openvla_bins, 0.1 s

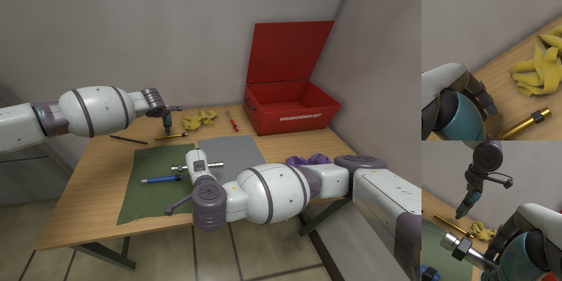R -59 100 619, -8 25 96, -13 -96 24, 16, tips 22 40 153, 29 76 154, 6 76 154. L -219 -66 838, 0 71 71, 19 70 -69, 34, tips 21 -31 153, 30 -85 154, 6 -85 154. Base. Head -12 45. Camera 1420, 0 -71 -71

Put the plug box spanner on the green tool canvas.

117 131 128 130 129 127 2 128 128 128 128 128 128 128 128 128 128 129 129 128 128 128 72 128 128 128 128 128 128 128 128 128 128 128 128 128 128
